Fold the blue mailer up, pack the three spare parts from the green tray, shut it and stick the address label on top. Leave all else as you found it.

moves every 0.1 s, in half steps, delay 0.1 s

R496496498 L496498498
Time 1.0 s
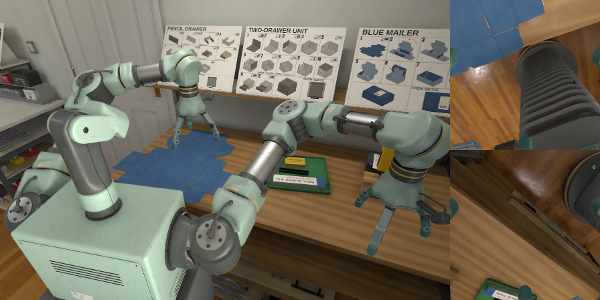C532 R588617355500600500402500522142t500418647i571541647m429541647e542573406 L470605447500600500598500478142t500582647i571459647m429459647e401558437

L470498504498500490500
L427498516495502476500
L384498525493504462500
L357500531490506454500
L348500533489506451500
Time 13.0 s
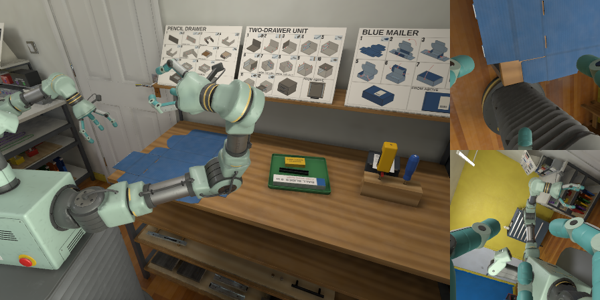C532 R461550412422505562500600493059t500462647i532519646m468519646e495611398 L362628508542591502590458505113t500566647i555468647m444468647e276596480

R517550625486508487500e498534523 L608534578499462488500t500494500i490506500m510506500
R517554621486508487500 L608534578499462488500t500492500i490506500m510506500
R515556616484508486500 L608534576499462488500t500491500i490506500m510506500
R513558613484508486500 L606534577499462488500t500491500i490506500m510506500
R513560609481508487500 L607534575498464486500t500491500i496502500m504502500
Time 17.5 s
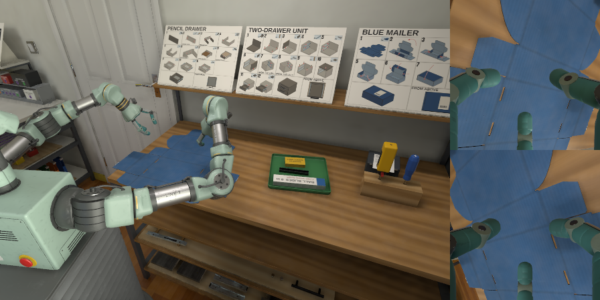C532 R477641503482584550514553416059t500462647i532519646m468519646e488635418 L401641537550584520571447546059t500538646i532481646m468481646e317606483

R495496507500504500500 L498496514500504500500 B490491506
R493498510 L499498517 B490491506
R491496509501504498500 L496498518501504498500 B491491506
R493498510 L495498517 B492493506
R495498507 L495500511 B495495504
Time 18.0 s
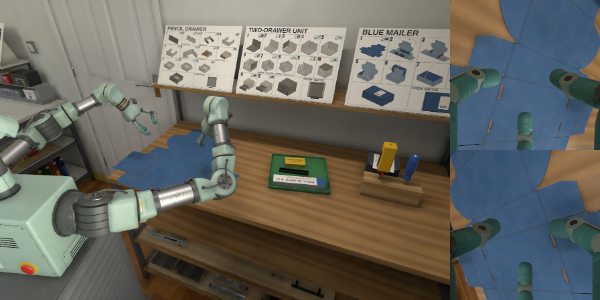C532 R478641502482584550514553416059t500462647i532519646m468519646e490634418 L402640536550584520571447546059t500538646i532481646m468481646e322606476

R495496502
hold
hold
hold
L498496495
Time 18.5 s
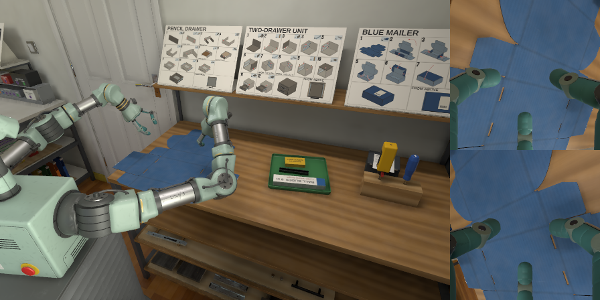C532 R478641503482585550514553416059t500462647i532519646m468519646e491635418 L401641537550584520571446546059t500538646i532481646m468481646e324606474

hold
hold
hold
R512530497500504504500e506512485 L486542502497492497500
R526562496499510508500 L477586507492484494500
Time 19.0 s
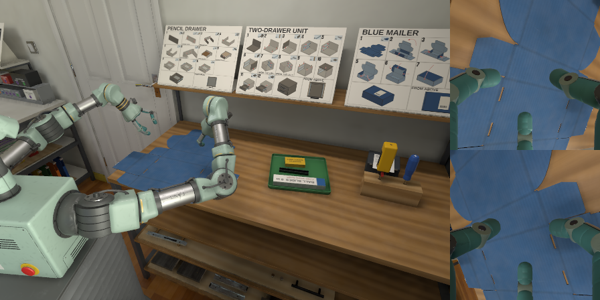C532 R478641503482584550514553416059t500462647i532519646m468519646e491635418 L402640537550584521571446546059t500538646i532481646m468481646e324606474

R537588495500514511500 L468622512491478491500
R537594495500514511500 L471626511489478491500
R533590495500512509500 L476612509492482492500
R527584494499510508500 L483596503493488495500
R520578494 L489578500
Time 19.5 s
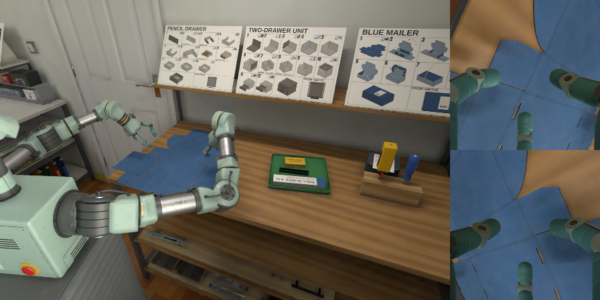C532 R484657502480583552504553415059t500462647i532519646m468519646e492642412 L397662540552583522562446557059t500538646i532481646m468481646e317619477

R513570495500504504500 L495564498
R506564496 L495546498
R502556496 L496532498
R499542497 L496516498
R499530497
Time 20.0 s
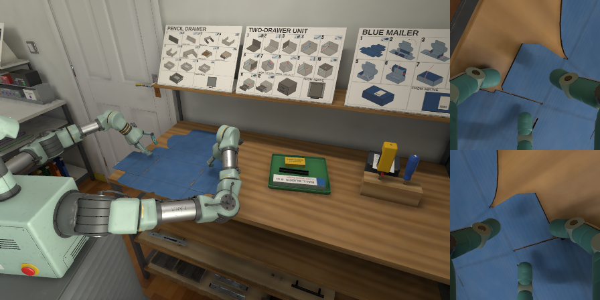C532 R487670502479583552501553415059t500462647i532519646m468519646e492649407 L397673540552583522560447559059t500538646i532481646m468481646e315627477

R498516499
hold
Li502498501
Ri502502501
Li503497501
hold
R495500498i503503502 L501500494
R485498494e495512502 L503498484i504496502
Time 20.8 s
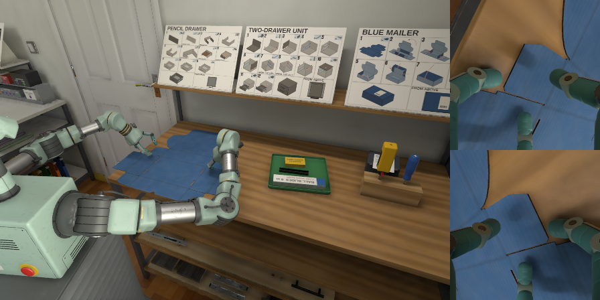C532 R487673502480583552501553415058t500462647i531517646m468519646e492651406 L396673540551583522561446559058t500538646i531483646m468481646e315627477

R476496485i503504502 L506496472
R467498466 L498496449i503495502
R461498439 L488498427i501494501
R459498410i501505501 L473498403
R454498386i501506500e525508399 L460500382i500494500
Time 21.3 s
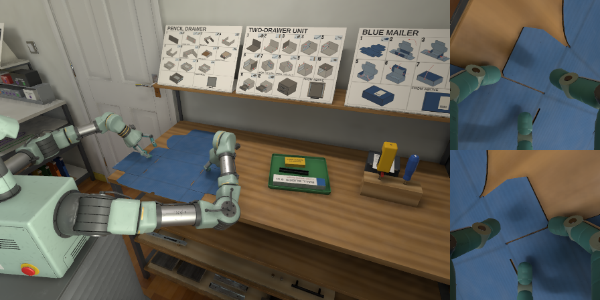C532 R483673497480583552501554416059t500462647i534517647m468519646e492653403 L396672533551583523561446559060t500538646i535483647m468481646e310627478

R453500374 L454500371i499494500
R453500374i500506500 L452500372
R460500393 L459500390498500499500
R467500416 L468502414
R478500446 L479502445i500497500
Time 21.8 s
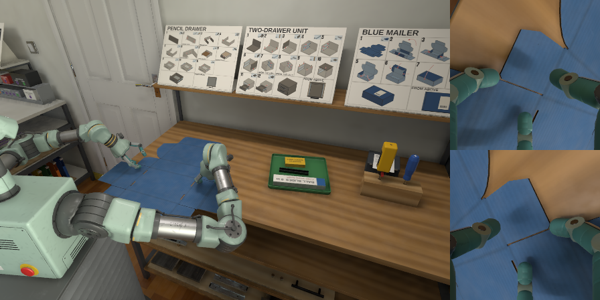C532 R475673475480583553501554416059t500462647i533519647m468519646e497653383 L388672511552582523560446559060t500538646i533480647m468481646e292628477

R491494472497498501500 L486494472497502501500
R507458490495484496500 L485460500498516504500
R522424499492472492500e521424527 L481424518500528509500
R526418501494472493500i500502500e519422530 L484420521501528507500i501500500
Ri500497500e511450520 L488442512i500503500
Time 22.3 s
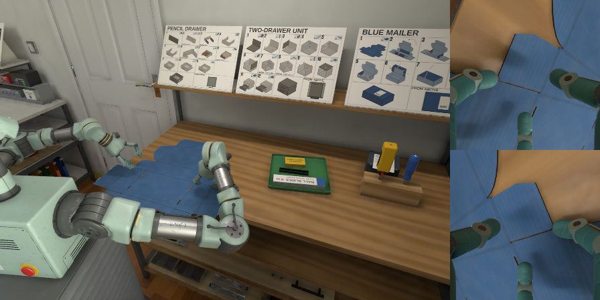C532 R475667471478584549509552415061t500462647i533523647m468519646e498648379 L385667509551584519566448554061t500538646i533477647m467481646e287625477

hold
hold
hold
Li500501500
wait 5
R489498491491504490500 L499502513490504493500
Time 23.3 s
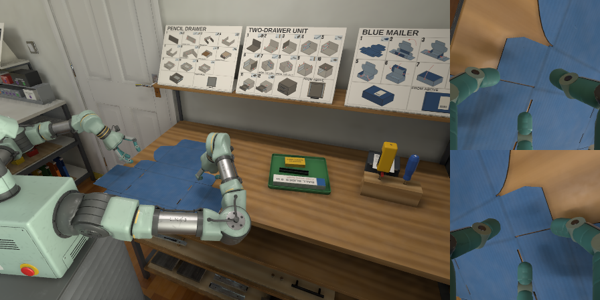C532 R476662471476585547514551415060t500462647i534520647m468519646e500642381 L384662509551584516570448550060t500538646i533481647m467481646e288620477

R479496484482510481500 L500508524479506488500
R467496477476516476500 L502516531474506484500
R458496477474522475500 L501522527478506486500
R450496476473524477500 L502524516485504489500
R442496477474526480500 L501526507493502495500
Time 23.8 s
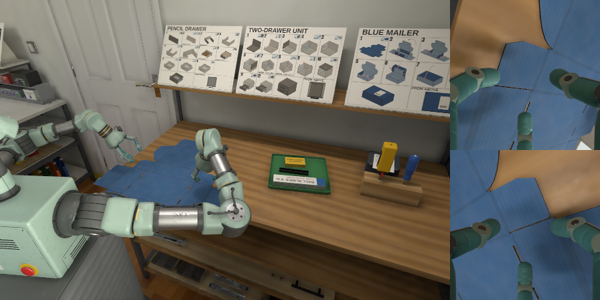C532 R473663469487591539513540409060t500462647i534520647m468519646e500638385 L385664513556582505568450553060t500538646i533481647m467481646e290624477

R434496477474526484500 L503528499
R428496479477528488500e483484584 L504530495500500500500
R424498479478528490500e478476584 L504524495
R421498481479528493500e481470577 L502514496
R417498479481528498500e475468576
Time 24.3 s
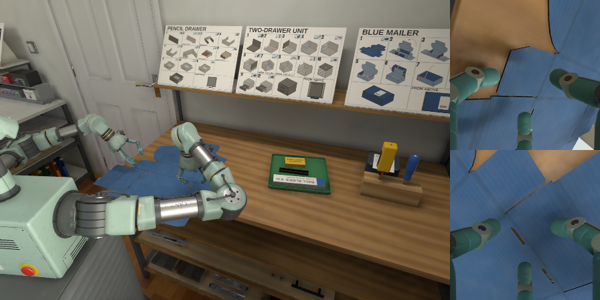C532 R461663464503597523499523403060t500462647i534520647m468519646e498636400 L386670514558581502568451554060t500538646i533481647m467481646e291628477

R413502479481530503500e474474574
R398512479482536507500e467484579
R383526479482540512500e458496586
R379542482483540510500e453510586
R389552484485536509500e456520575
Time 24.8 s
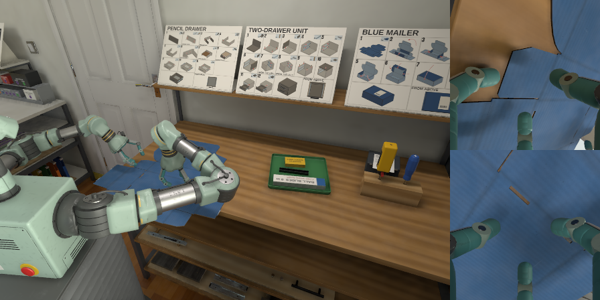C532 R444665461505599510478511403060t500462647i534520647m468519646e493631415 L386671514558581502568450554060t500538646i533481647m467481646e291629477

R422556488e467522549
R456554491498514504500e482526521
R481538494510506498500
R492524494520502494500
R496508494520500494500
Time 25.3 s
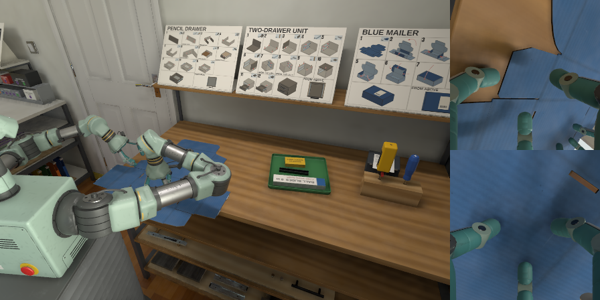C532 R430675459502600504463505407060t500462647i534520647m468519646e487635424 L386671514558581502568450554060t500538646i533481647m467481646e291629477

R497504497i499499500 L499498497
L511498494
L524498491
Rm499501501 L533498484
R499504502500500500500 L535496485
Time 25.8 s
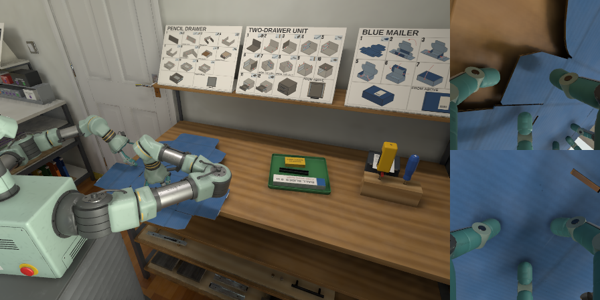C532 R429676458506599512463514408060t500462647i534519646m468518646e488635423 L387671513558581502568450554060t500538646i533481647m467481646e292629477

R499506502492500503500i498500500 L525494487
R500510504482500507500i498499500 L517490492
R502514505474500510500m498501501 L509486495501498503500
R500516504471500511500i497499500 L509478495502498505500
R501516503478500510500 L517462492
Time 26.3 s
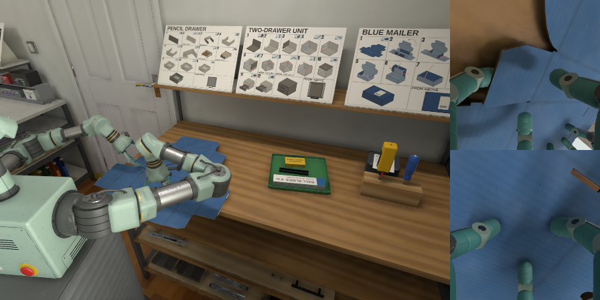C532 R429676459503600506462506408060t500462647i534519646m468519646e487635424 L392670511558582502568451554060t500538646i534481647m467481646e296628478

Rt500499500 L528446486502498505500i498500499
Rm497501501 L543438482i498501499
R499516497496498500500 L556436477
Ri497499501 L570448470500500500500
L581460466i498501500
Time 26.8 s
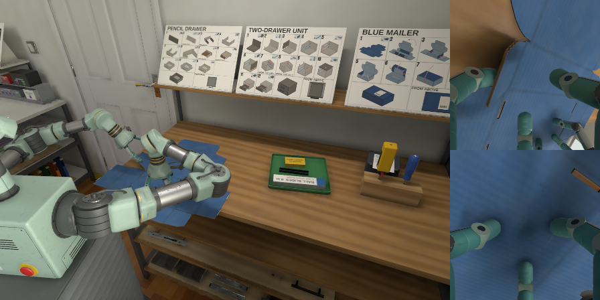C532 R429676459499600498462498408059t500463646i533519646m468519646e487635424 L398661509555583504569452555060t500538646i534480646m467481646e302621478

Rt500498502m497501501 L589482463
L590500463i497501500
Ri497499500m496501501 L585524465
L577540469i497502499
L562552473e558542493
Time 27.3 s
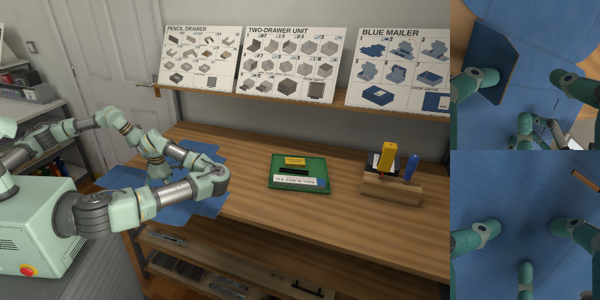C532 R430676459499600498462498407059t500463646i533519647m468519647e487635424 L414658502555583503569452555060t500538646i533480647m467481646e316618477

L548556480
Rt500497502i497498500 L532550486i499501500
L518540493
L509524495i500500501
Rt500496502 L499508497
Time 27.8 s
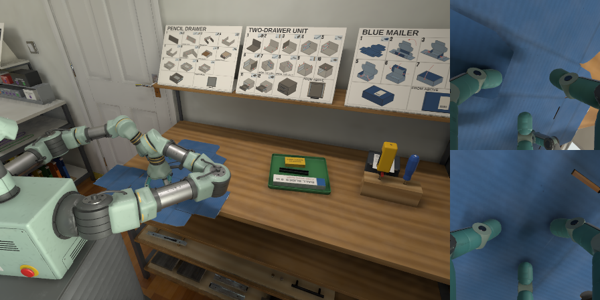C532 R430676459499600498462498407059t500463646i533519647m467519647e487635424 L424668498555583503569452554058t500538646i531482646m467481646e324625476

R497518497 L485466504i501499501
R497514497 L468426512
R497496497 L447402520i502498500
R499478502t500495501 L435404524
R505476528i500499499m498500500 L430422524
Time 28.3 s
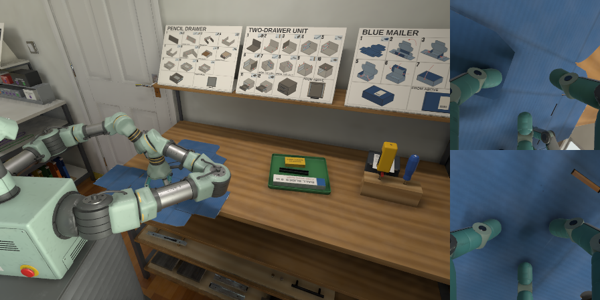C532 R430676459500600499462499407059t500463647i531518647m466519647e487635425 L421662500556583504569452555059t500538646i532482647m467481646e321621476

R513476560500500500500i502501500m501499500 L434440521
R517484584503500499500t500502499m502499499 L437462509498498499500
R520492590505500498500t500503499m503500499 L439480495498494499500
R515502570505500498500t500503499 L437494474495488498500
R508512541m501500500 L432500455493482497500
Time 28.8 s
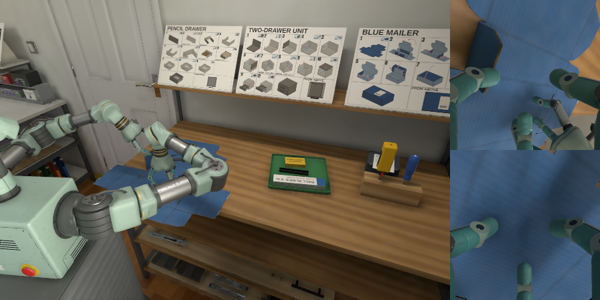C532 R432673470499600498462497407061t500460647i532519647m466519647e485632428 L408651504556583504568452555060t500538646i533481647m467481646e310615477

R502526516 L429504434489476495500
R499534502 L425504417485472494500
R499530497 L426508404483470495500
L430508401483470495500
L450508425486478496500
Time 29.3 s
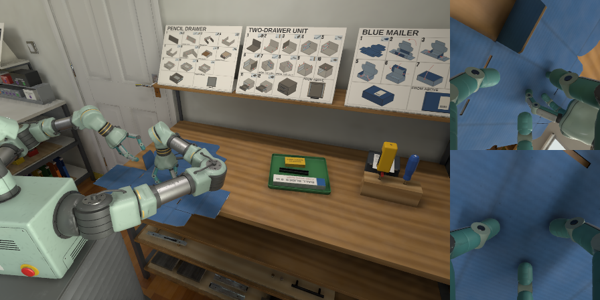C532 R433676475500600500462500407060t500461646i533519646m467519646e484633429 L395651492558581507557454568060t500538646i533481647m467481646e293617478

Rt500501500
L490502483
Rt500504499i495497499m505497499
Rt500507499i491495499m508495499
Rm509494499
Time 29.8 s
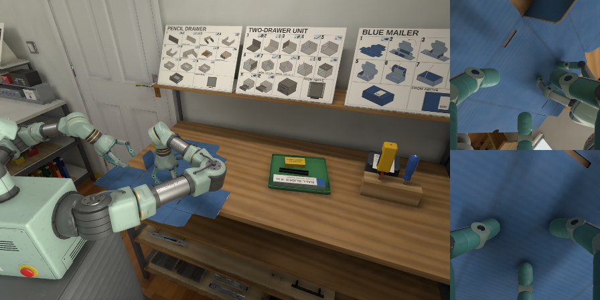C532 R433676475500600500462500407060t500462646i533519646m467519646e484633429 L389653483558581508549457576060t500538646i533481647m467481646e286619477

Rt500508499i490494499m509494499
Rt500506499i495496499m504497499
Rt500504500i499499500m500499500 L500498500
Rt500502500i502501501m497501501
Rt500501501i504501502m496502502
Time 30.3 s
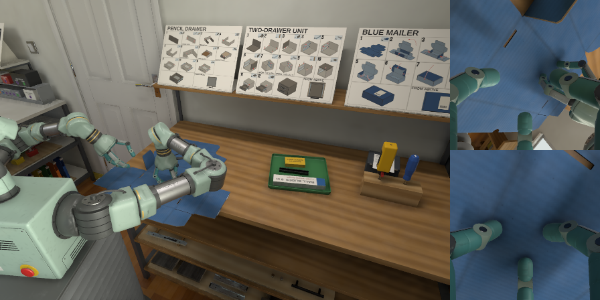C532 R433676476501600501462501407047t500464645i525515644m475515644e484633429 L389653483558581507549458576060t500538646i533481647m467481646e286619477

Rt500500501i504502502m495503502 L500498500
Ri505502502m494503502
Rt500499501
Ri506503502
Rm494503502
L492502483496494498500
L479506454493488497500
Rm494503502 L468512425486480496500
L467516407483478495500
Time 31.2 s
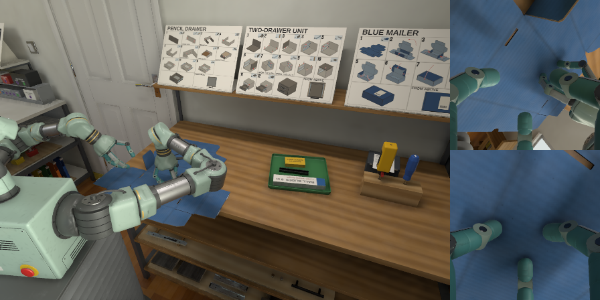C532 R433676476500600502462502407047t500464646i525515644m475515645e484633429 L388653481558581508547458577060t500538646i533481647m467481646e285620476

L475522399480478496500
Ri506503502 L486528393480478496500
Rt500499501 L500534386477480497500
L511542380476480496500
L522548376475482498500
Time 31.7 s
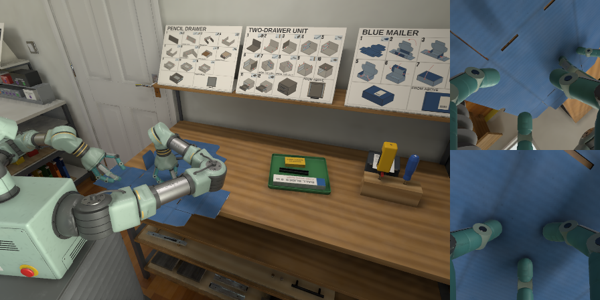C532 R433676475500600502462502407048t500464646i526515645m474515645e484633429 L384658463560580507534467588060t500538646i533481647m467481646e283625476

L530552373473482497500
Rm494504502 L529542390477486498500
L520528426
hold
hold
